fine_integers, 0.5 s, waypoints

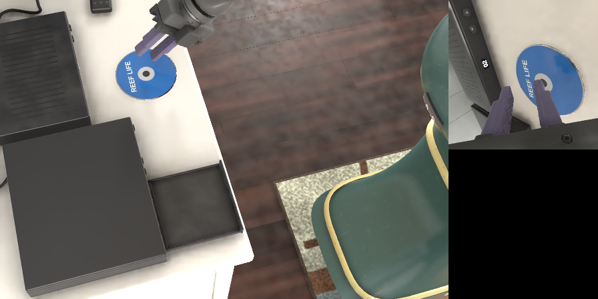R 566 -315 54, 69 0 -73, -73 0 -69, 28. Camera 687 421 1096, -17 -42 -89, -96 28 5
56555,-31482,5431,-17806,17752,-7096,2763

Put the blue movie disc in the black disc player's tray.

58278,-30453,3413,-17807,17747,-7091,2763
